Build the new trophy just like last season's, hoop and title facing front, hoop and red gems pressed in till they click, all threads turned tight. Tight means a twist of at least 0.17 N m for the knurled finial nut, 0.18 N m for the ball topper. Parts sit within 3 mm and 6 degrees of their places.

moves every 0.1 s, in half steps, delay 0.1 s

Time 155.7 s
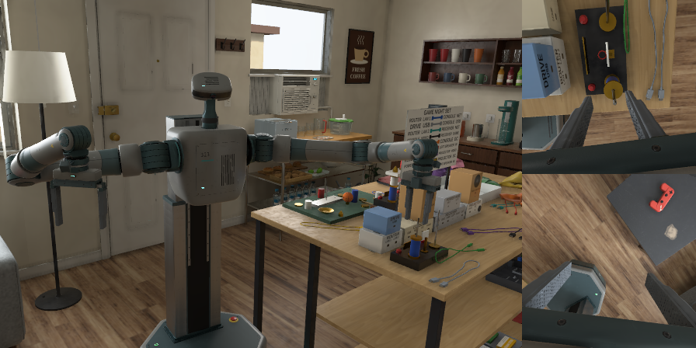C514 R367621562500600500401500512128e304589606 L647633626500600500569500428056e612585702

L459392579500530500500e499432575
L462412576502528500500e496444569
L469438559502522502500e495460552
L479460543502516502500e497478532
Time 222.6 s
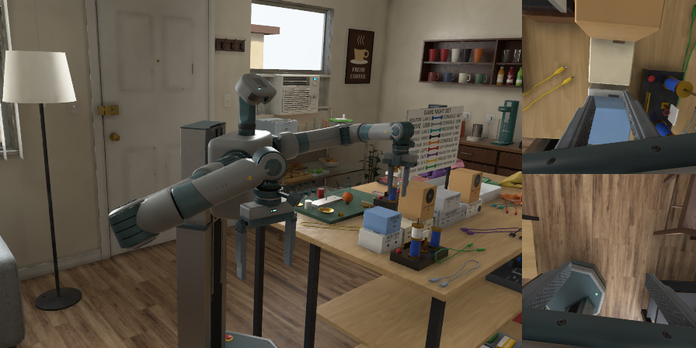C514 R506621495500600500417500444128e429589488 L646625683502600500580499440048e602574755

L379542632
L379542632
L379544632
L381544632
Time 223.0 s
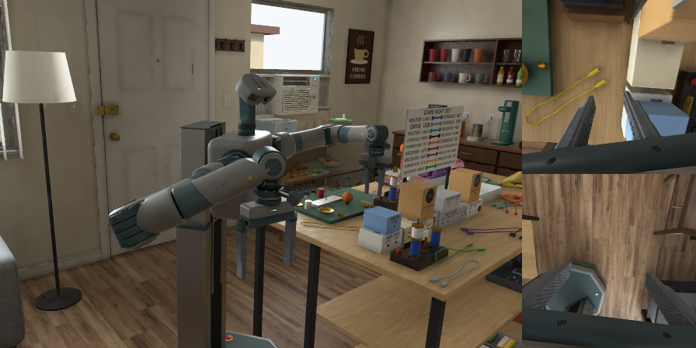C514 R506621495500600500417500444128e429589488 L627632704501600500580499439048e584579777

L381544632
L381542630
L379540630
L381540629
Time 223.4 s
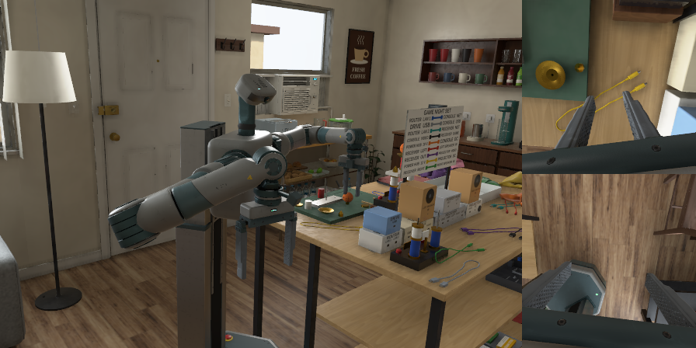C514 R506621495500600500417500444128e429589487 L606640727501600500580499440048e560582794

L381540629e306504558
L381540629e301504542
L381538629e296506527
L381538629e296504511
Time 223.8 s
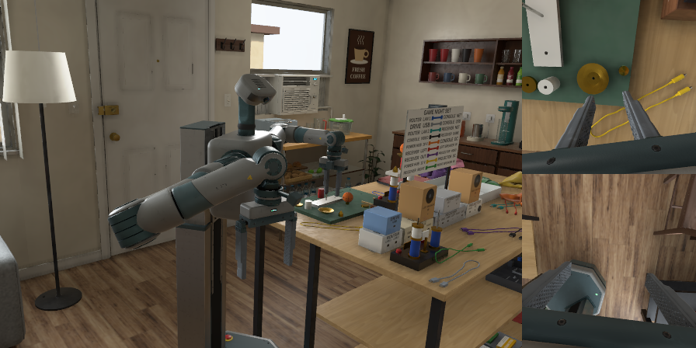C514 R506620495500600500417500444128e429589487 L588646748500600500580499439048e529583804

L387538622e311502495
L398536609e331500485
L421536586e375500484
L450538553e425500488
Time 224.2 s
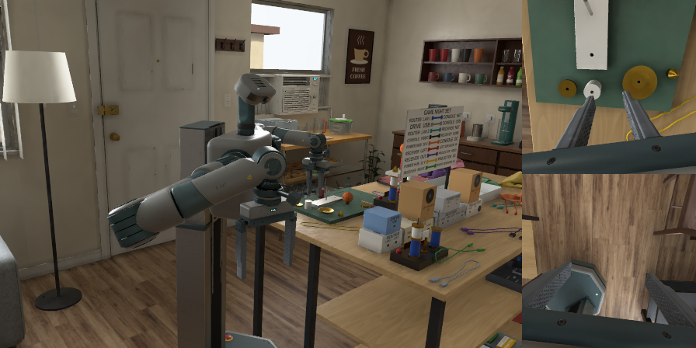C514 R506620496500600500417500444128e429588487 L572652765500600499580499440048e497583805

L476532526e469502493
L492522509
hold
hold
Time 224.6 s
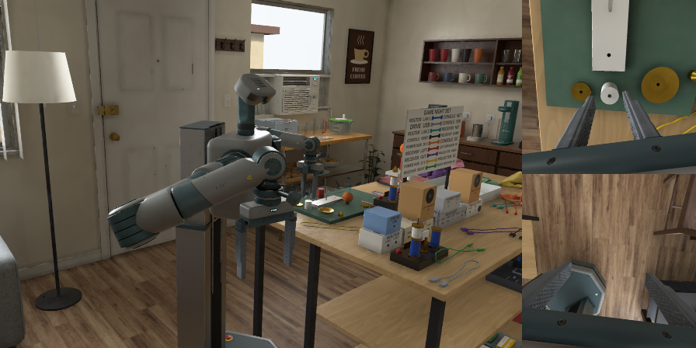C514 R506621495500600499417500444128e429588487 L566657772500600500580500439048e488583803

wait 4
L500498498
L501498496
hold
hold
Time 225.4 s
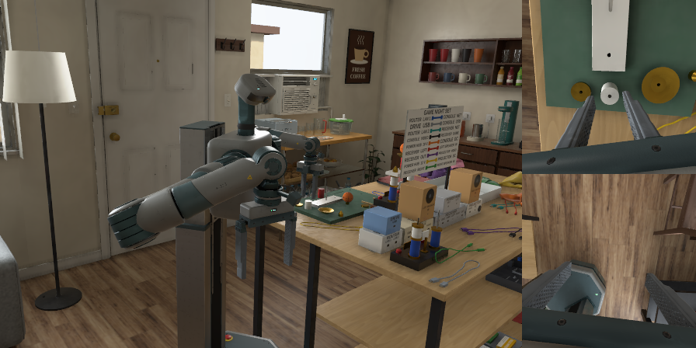C514 R506620495500600499417500444128e429589487 L566657772500600500580500440048e488583803

L500500500
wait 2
L500510502
L500524502
L500542502
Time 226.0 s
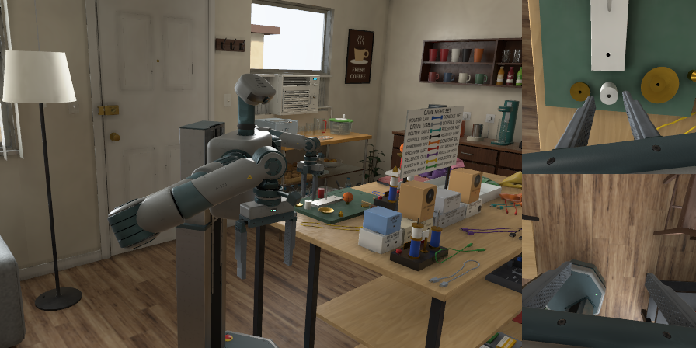C514 R506621495500600499417500444128e429588487 L566658771500600500580500440048e488583803

L500552502
L500546502e506508499
L500534500
hold
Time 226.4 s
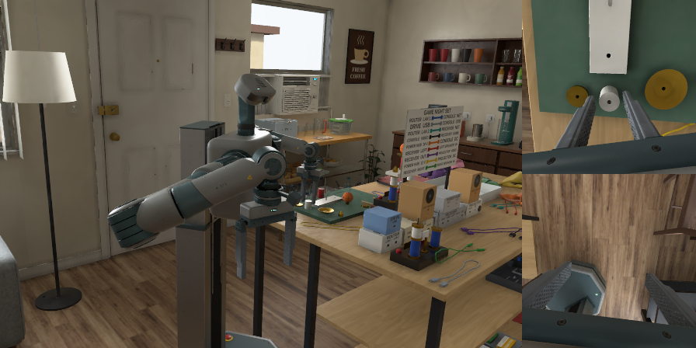C514 R506620495500600499417500444128e429588487 L566664771500600500580500440048e489584804

L500508500
L500502500
L500500500500500500477
hold
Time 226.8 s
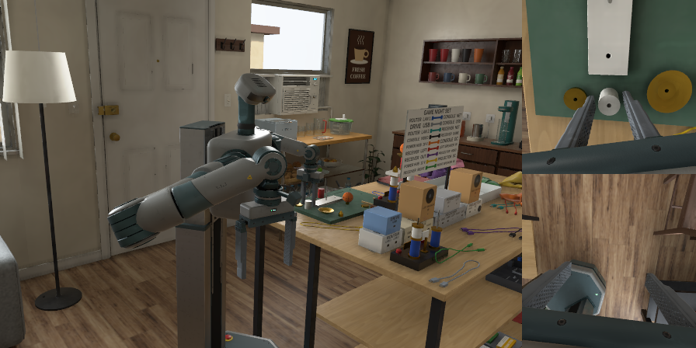C514 R506621495500600499417500444128e429588487 L566667771500600500580500440048e490584804

hold
hold
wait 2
L498486500500500500490
L500470500
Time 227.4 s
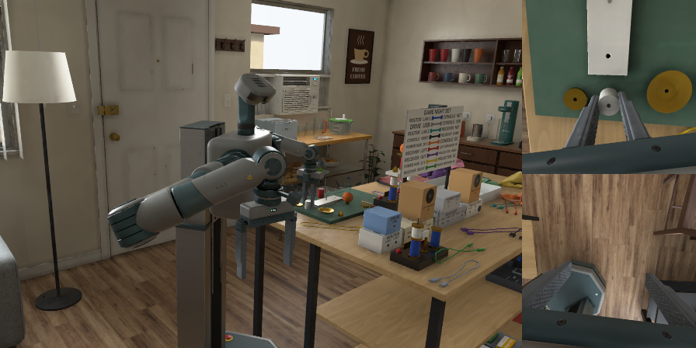C514 R506621495500600499417500444128e429588487 L566667771500600500580500440032e490584804

L503438496
L511410488e510496502
L530388465e545496509
L553384442500502500500e589496514
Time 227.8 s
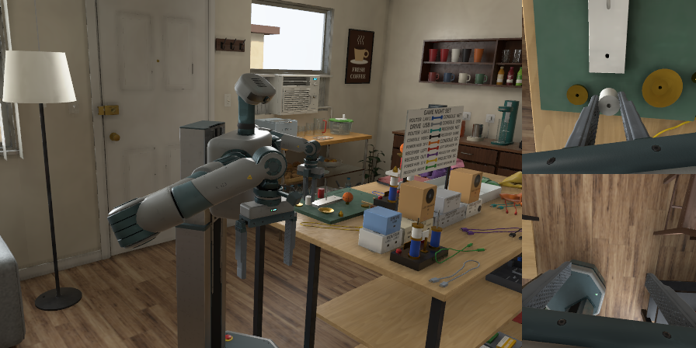C514 R506620496500600499417500444128e429588487 L567662771500600500580500440032e489583804

L579402414e640494515
Re498496500 L598424394e676494508
L611446380
L614460375500502500500
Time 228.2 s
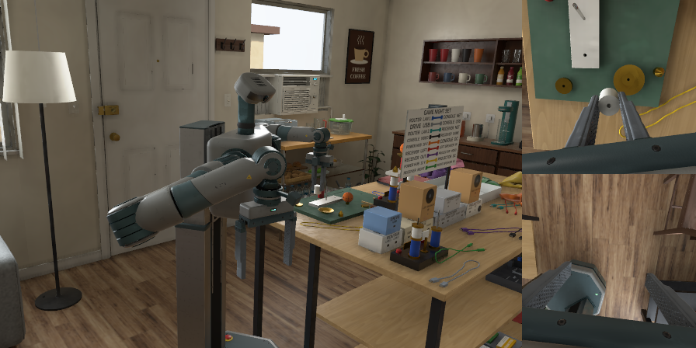C514 R506620496500600499417500444128e429588488 L576644762500600500579500439032e507583806

L615466371
L615468371
L615468371498502500500
L615468371e682494421
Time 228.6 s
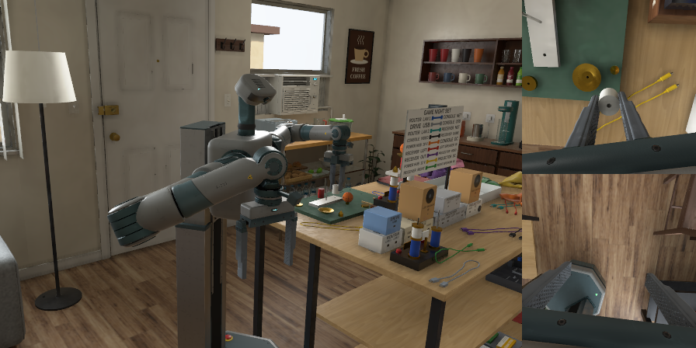C514 R506621495500600499417500444128e429587487 L597637740500600501579501439032e541582802

Re500506500 L615468371e672488409
L615468371
L617468371500502498500
L616466373
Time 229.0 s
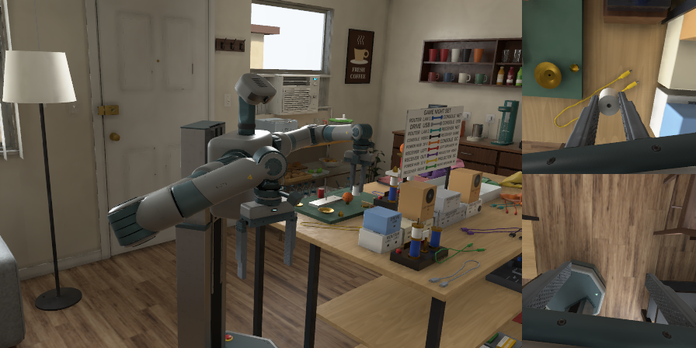C514 R506621495500600499417500444128e429588488 L615632719499600500579501438032e570581788

L616468373
L614468373
L614468373499502496500e605478369
L616468373e596472361
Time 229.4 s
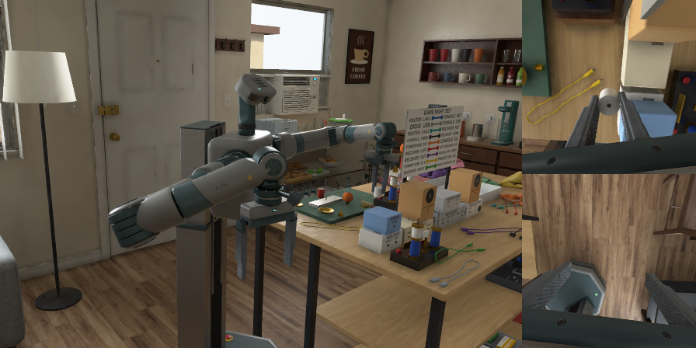C514 R506621495500600499417500444128e429588488 L634627699498600500578502438032e592579769

L616466373499502496500
L616468375
L618468375
L615470377501502496500
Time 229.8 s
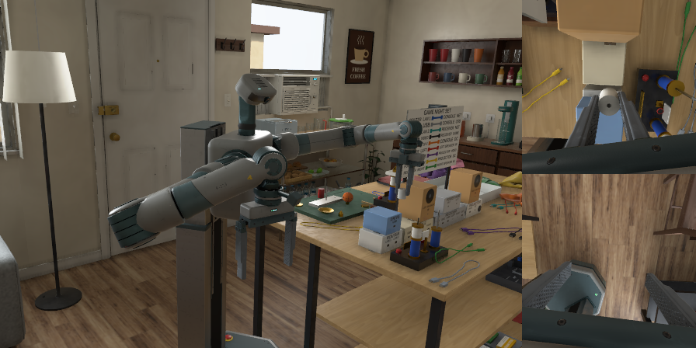C514 R506621495500600499417500444128e429588488 L653622678499600500577501437032e607575746

L605474387
L592480403
L565496434
L538512463
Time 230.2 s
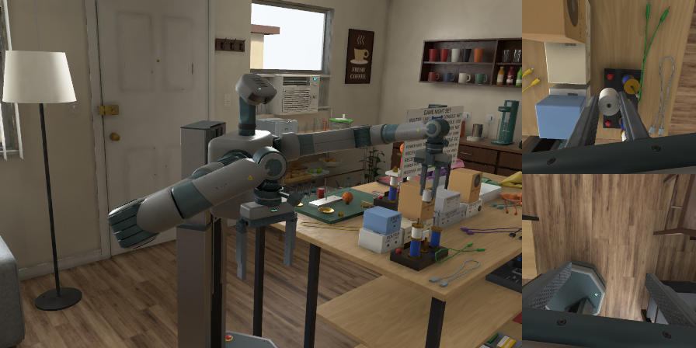C514 R506621495500600499417500444128e429588488 L669619661498600500577501436032e615570720

L519516488
hold
hold
hold
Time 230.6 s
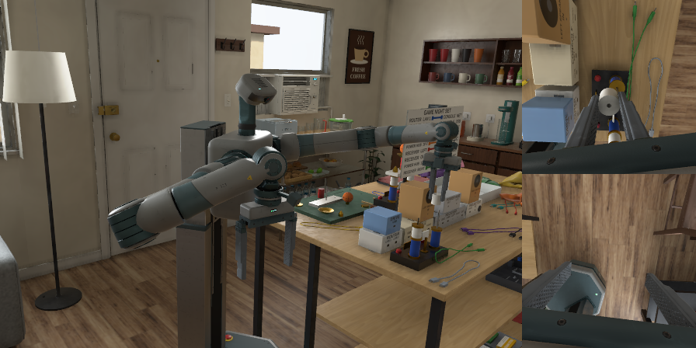C514 R506621495500600499417500444128e429588488 L676620654500600501577500436032e617571713

hold
hold
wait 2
L499498506
L496498507
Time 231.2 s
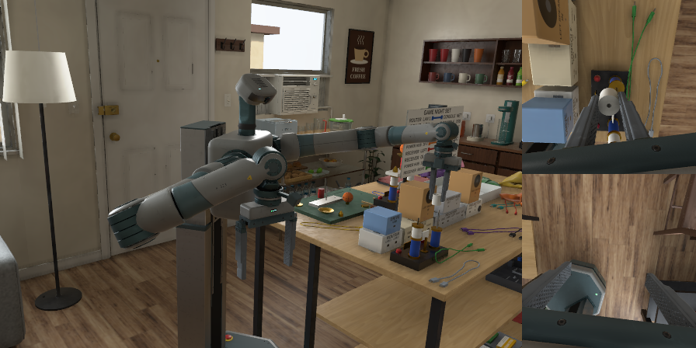C514 R506621495500600500417500444128e429588488 L676620654500600501577500436032e617571712

hold
hold
hold
hold
L502502490
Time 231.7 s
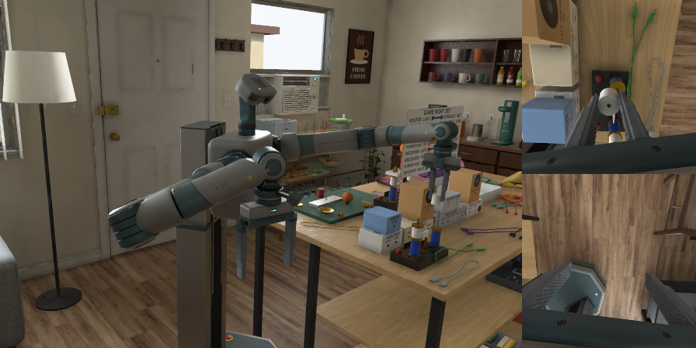C514 R506621495500600500417500444128e429588488 L676620654500600501577500436032e617571713

L505508477
L507514469
L507518469
L504522478
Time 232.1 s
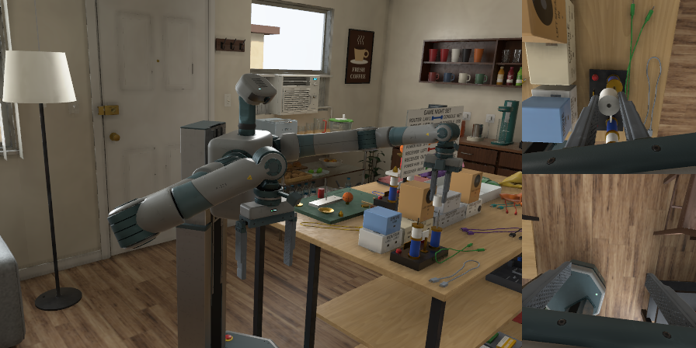C514 R506621495500600500417500444128e429588488 L676622651500600501577500436032e617571710

L502524490498500500500
L500528500
L500530502498508500500
L498526502500540500500
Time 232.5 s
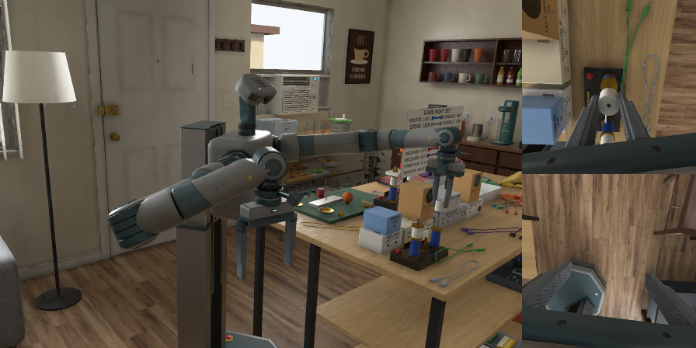C514 R506621495500600500417500444128e429588488 L677625648500600500577500436032e617573708

L498524502500570500500
L498532502500566500500
L497548504
L499558504
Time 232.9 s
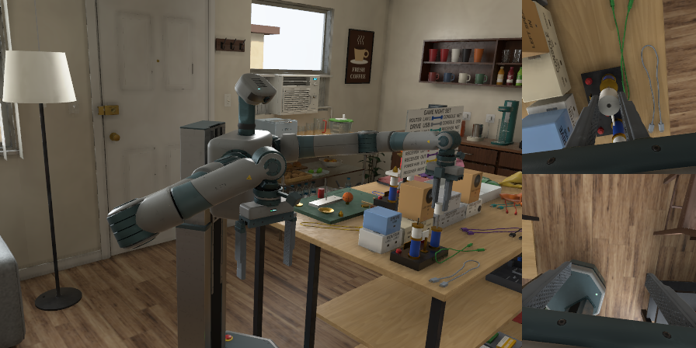C514 R506621495500600500417500444128e429588488 L677629648500600500557500418032e618575708

L497566504
L497562504
L497548504500502500500
L500528502
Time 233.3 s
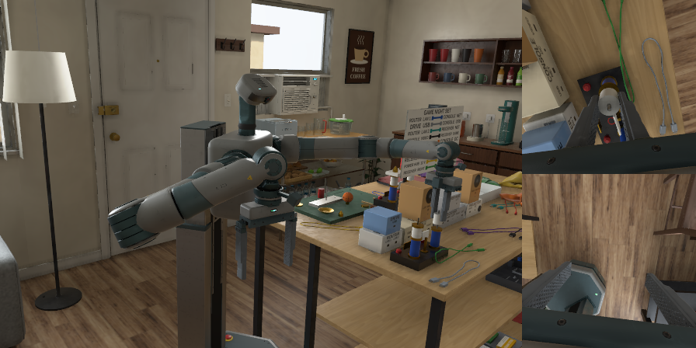C514 R506621495500600500417500444128e429588488 L677640648500600500551500414032e618581709

hold
hold
hold
L497500504500500500516
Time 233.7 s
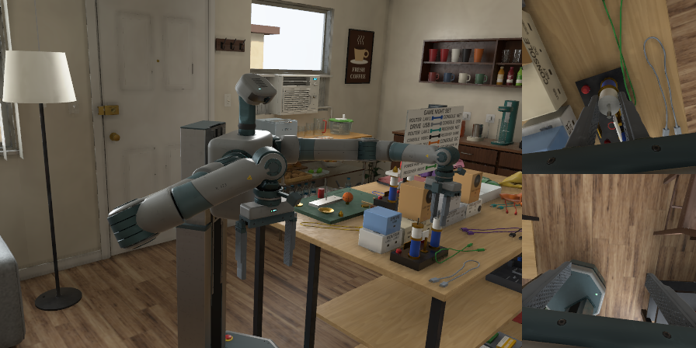C514 R506621495500600500417500444128e429588488 L677643648500600500550500413032e618583709

hold
hold
hold
L498490502
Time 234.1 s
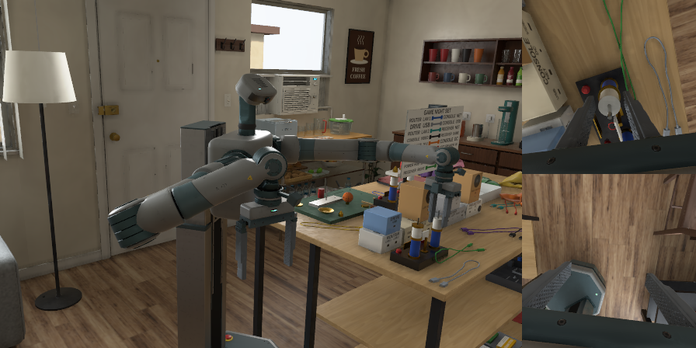C514 R506621495500600500417500444128e429588488 L677643649500600500550500413048e618583709

L498478502
L498454502
L498424502
L491396514
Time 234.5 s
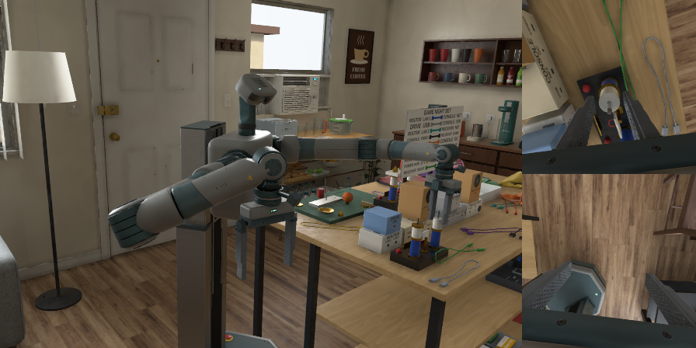C514 R506621495500600500417500444128e429588488 L677639648500600500550500413048e618581709

L479372532
L460382565500498500508
L438414600500494500500
L423460627500492500500e463474648
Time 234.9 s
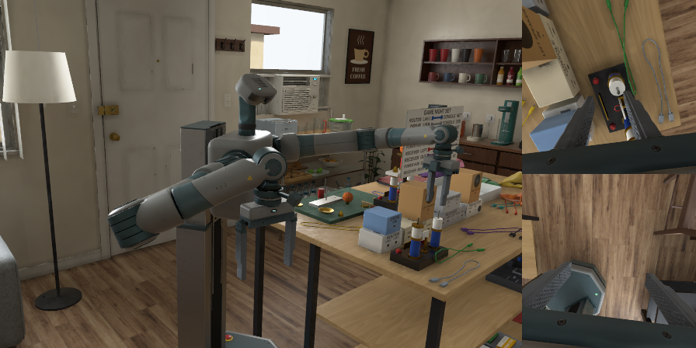C514 R506621495500600500417500444128e429588488 L673621654500600500551500414056e617572713

L413502641500492502500e452492664
L409528644500492502500e441508665
L406542646499492504500e435520656
L407544644500492502500
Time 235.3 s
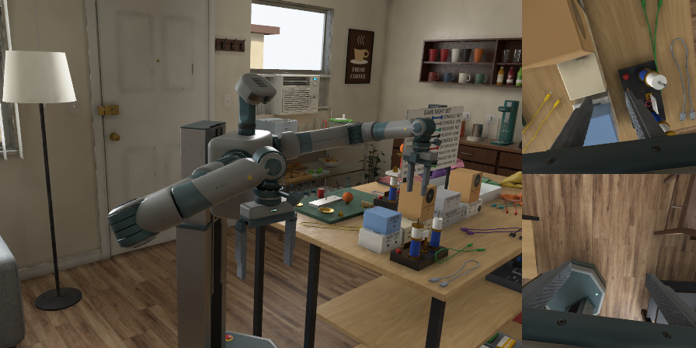C514 R506621495500600500417500444128e429588488 L660621675501600500554499416056e610570738

L406546646500492502500
L406546646500492502500
L406546646500492502500
L406546646499492504500
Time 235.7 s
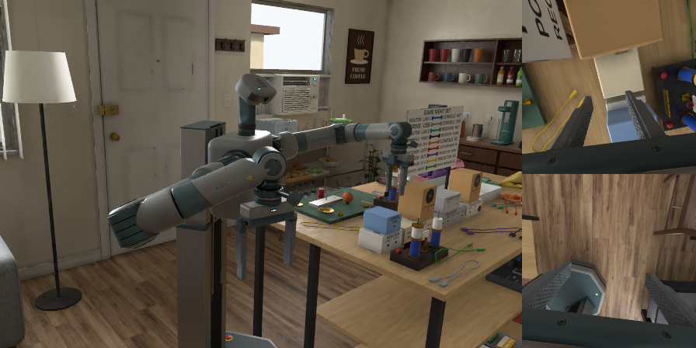C514 R506621495500600500417500444128e429588488 L646628698501600500558499418056e597574762

L406546646500492502500
L406546646502492502500
L407546644502492502500
L411546645502492502500
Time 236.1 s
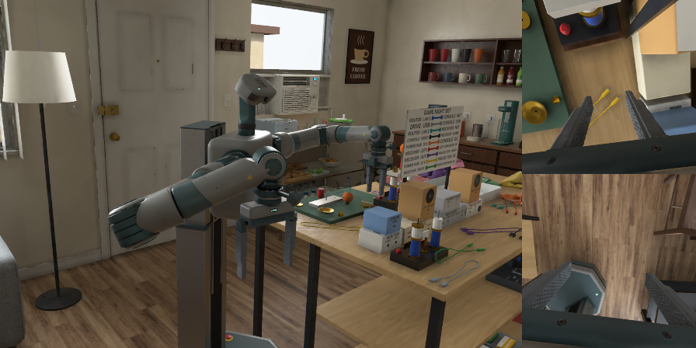C514 R506621495500600500417500444128e429588488 L633634718501600500561499421056e578580782

L415546646500492502500
L434548650500492502500
L460550655500492500500
L498550655502492500500
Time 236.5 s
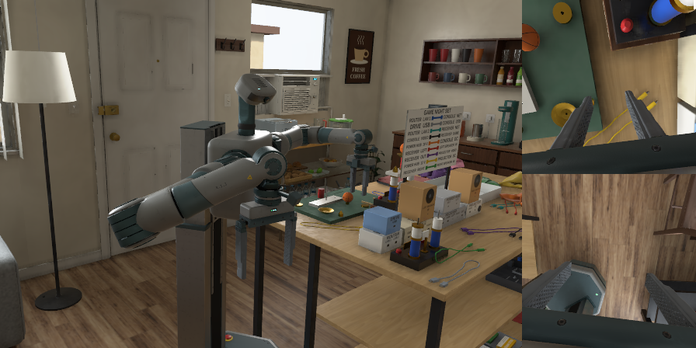C514 R506621495500600500417500444128e429588488 L620642741500600499564499423056e555582796

L536550651502492500500
L571550641502492500500
L595548630502492500500
L602544617502492498500
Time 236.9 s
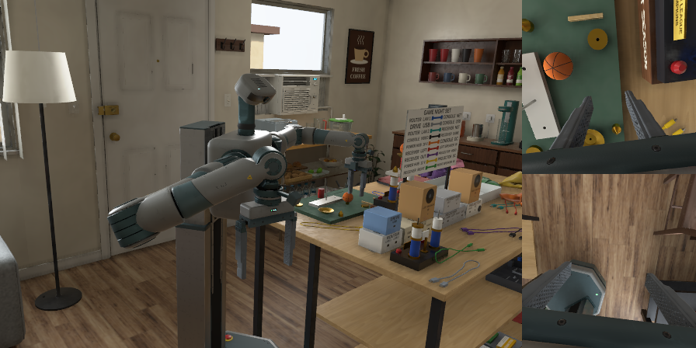C514 R506621495500600500417500444128e429588487 L625651768499600499568500427056e546583800

L597540602502492498500
L576536577
L548536545
L523530519
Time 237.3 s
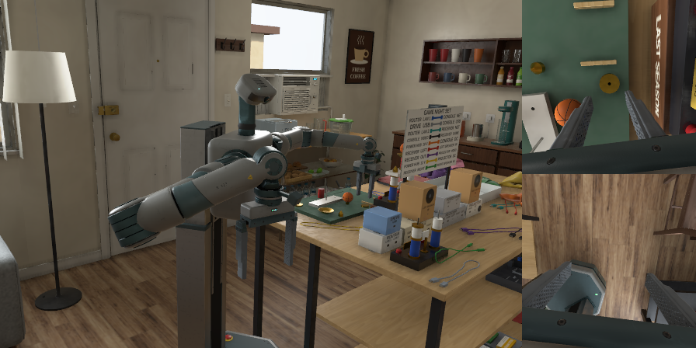C514 R506620496500600499417500444128e429588487 L640658784499600499571500429056e555585796

hold
L502508500
hold
hold
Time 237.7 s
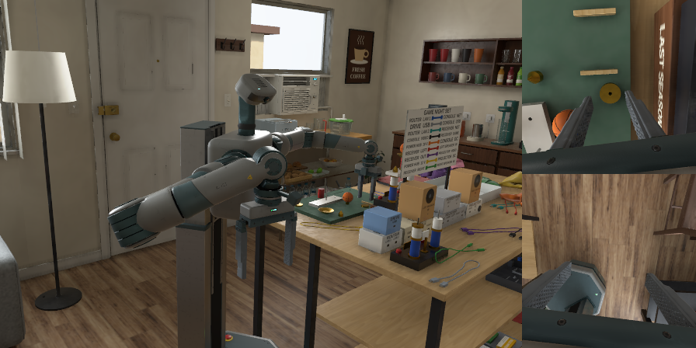C514 R506620496500600499417500444128e429588487 L641661785500600500571500429056e558586795

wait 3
L498498498
L499496496
hold
hold
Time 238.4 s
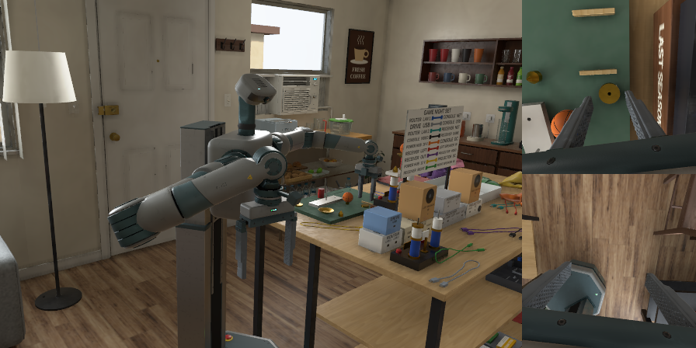C514 R506620496500600499417500444128e429588487 L642661785500600500571500429056e558586795

hold
L498510500
L498522500
L498540500
L498548500
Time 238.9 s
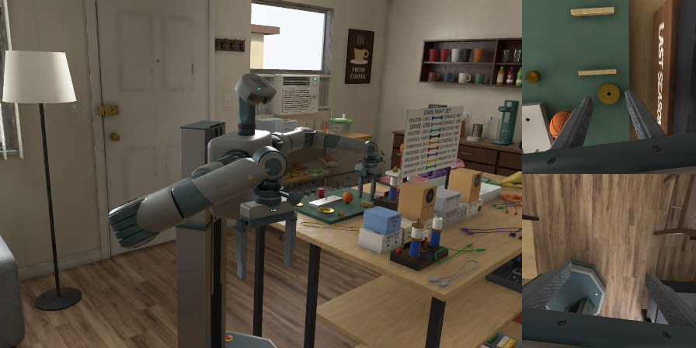C514 R506620496500600499417500444128e429588487 L642662785500600500571500429056e558586795

L498544502
L498532500
hold
L498508500
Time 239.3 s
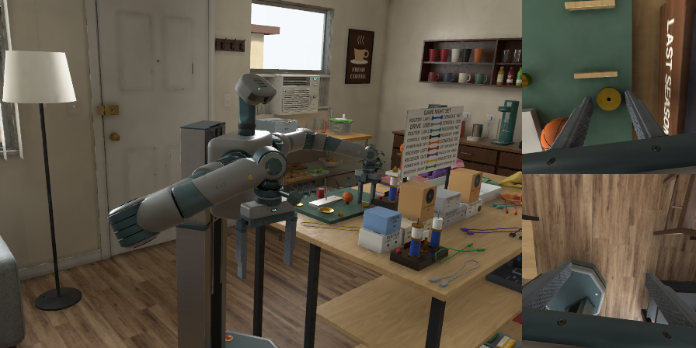C514 R506620496500600499417500444128e429588487 L642670785500600500571500429056e559587794

hold
L498500500500500500477
L498498500
hold
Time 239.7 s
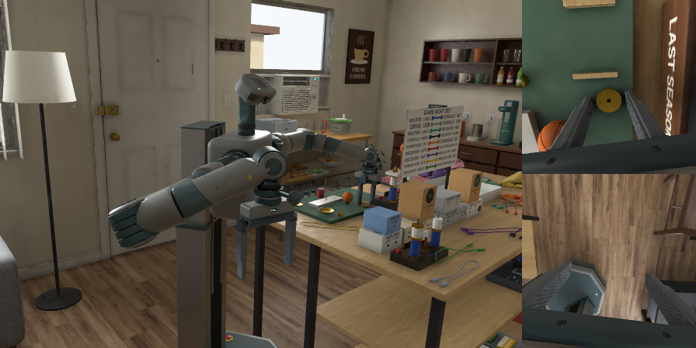C514 R506620496500600499417500444128e429588487 L642671785500600500571500429056e559587794

hold
hold
L498498502500500500494
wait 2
L498498500
L498494500
L498484500
L498470500
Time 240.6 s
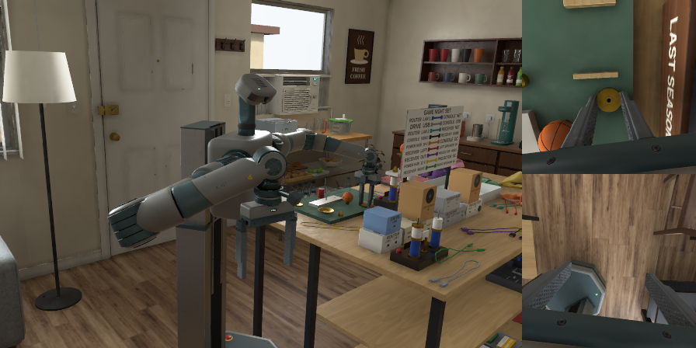C514 R506620496500600499417500444128e429588487 L641671785500600500571500429038e559587794

L498440500
L498412498
L492380488
L483360474
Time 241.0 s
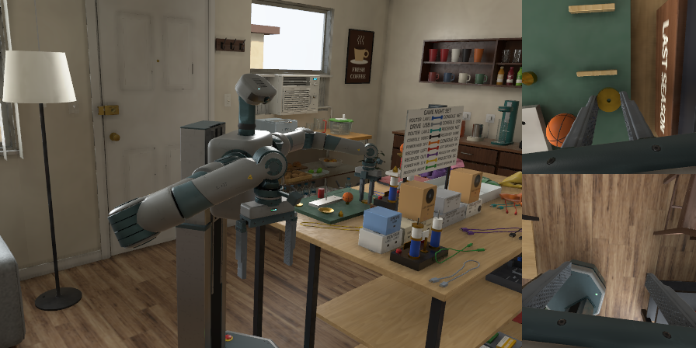C514 R506620496500600499417500444128e429588487 L642664785500600500571500429038e558586795

L464362448
L445378421
L428410395
L415440376500502502500
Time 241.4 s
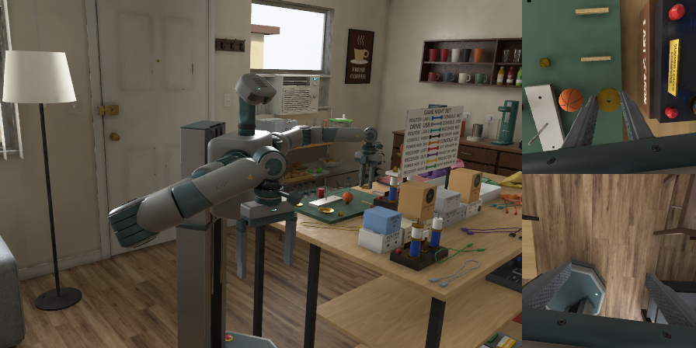C514 R506620496500600499417500444128e429588487 L639645780500600500571500429038e555583796

L408464364
L407478356498502502500
L414484351
Re500500498 L426486344e536492483
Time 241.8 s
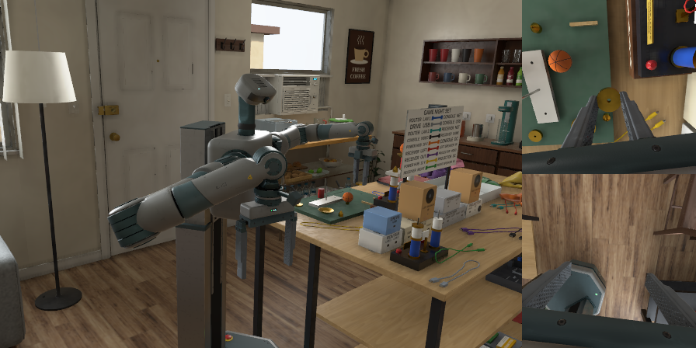C514 R506620496500600499417500444128e429588487 L626635760501600501570500429038e551582798

Re500500498 L448486338498502502500e568488467
L471484333e596484451
L504484335
L531484339498502502500
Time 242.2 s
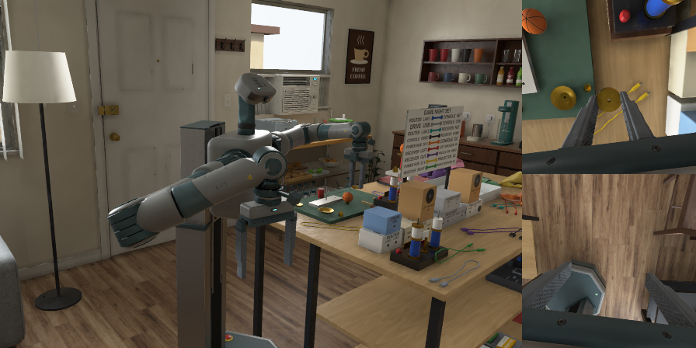C514 R506621495500600499417500444128e429588487 L616632732501600501570500428038e560581794

L560486347
L583484356498502502500
L599484365e625482381
L610486374e614480377
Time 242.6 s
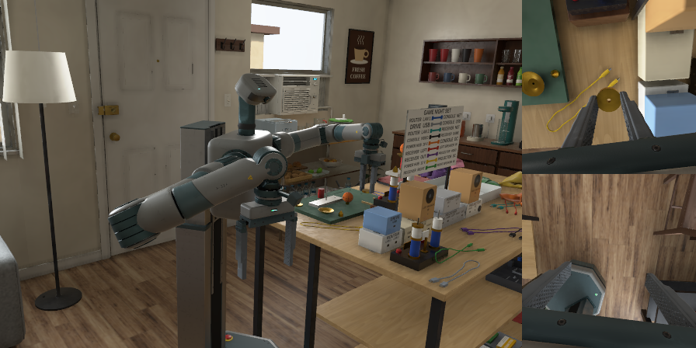C514 R506621495500600499417500444128e429588487 L622630710500600500569501428038e582578779

L615486377
L619486380500502498500
L619486380
L621486382499502496500
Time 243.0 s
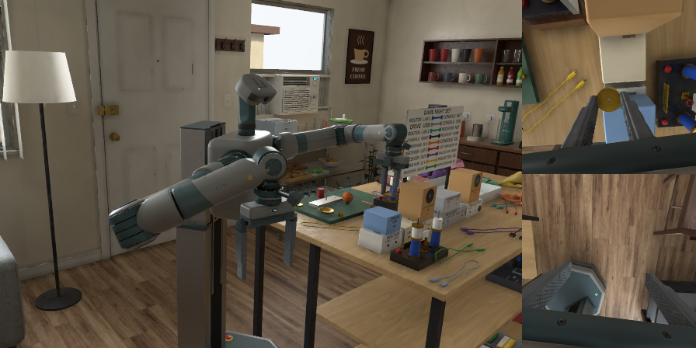C514 R506621495500600499417500444128e429589487 L640628690498600500569501428038e599575759

L621486382499502496500
L618486386
L607488396
L594490409
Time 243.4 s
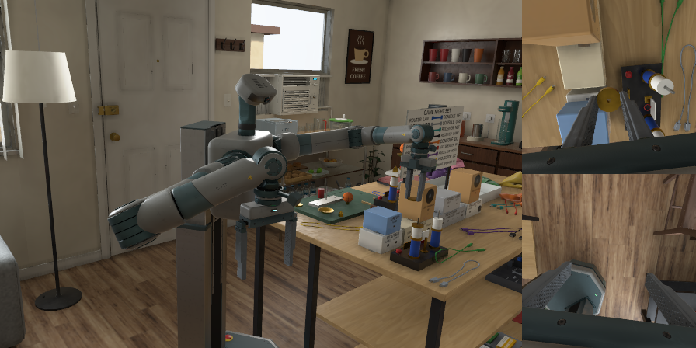C514 R506621495500600499417500444128e429589488 L659626671498600500568501427038e611574735

L571492433
L550494455
hold
L512498492
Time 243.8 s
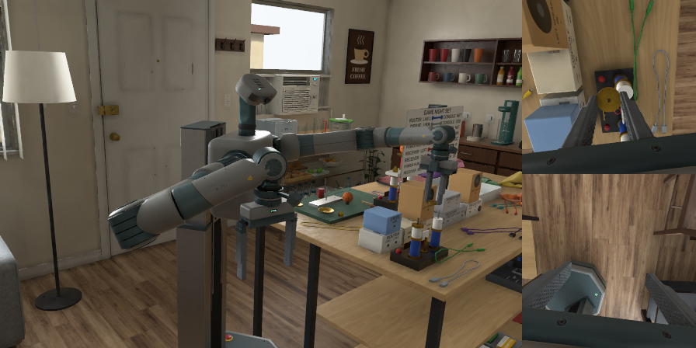C514 R506621495500600500417500444128e429589488 L674624655499600500568501427038e616572716

L504498501
hold
hold
hold
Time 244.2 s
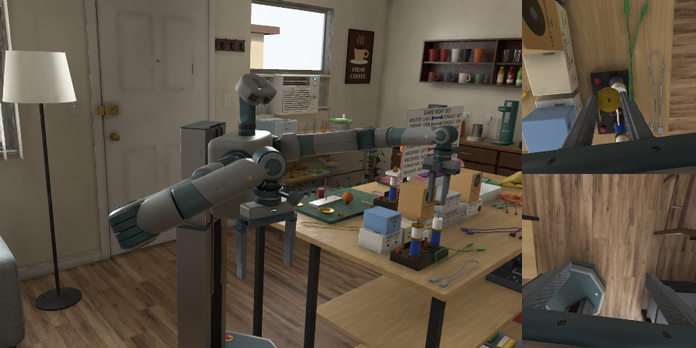C514 R506621495500600500417500444128e429589488 L676624654500600500568500427038e617572714

hold
L499498504
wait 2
L502504492
L503508478
L503516468
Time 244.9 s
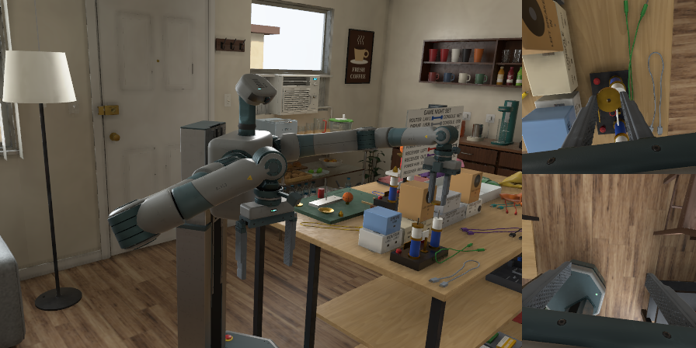C514 R506621495500600500417500444128e429589488 L676624654500600500568500427038e617572713

L503520466
L501522478
L500524488
L498528498
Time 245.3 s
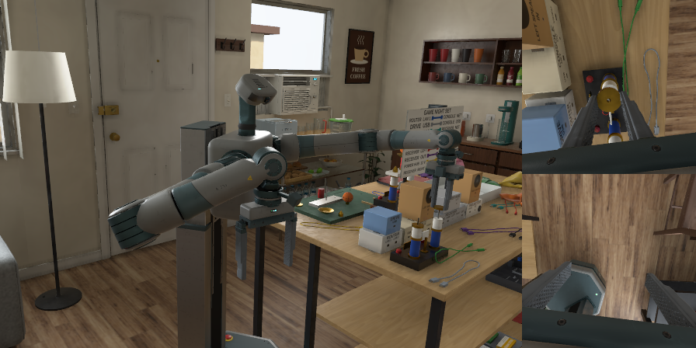C514 R506621495500600500417500444128e429589488 L677628648500600500568500427038e617573708

L498530502500508500500
L497532504500540500500
L499526504500570500500
L499526504500566500500
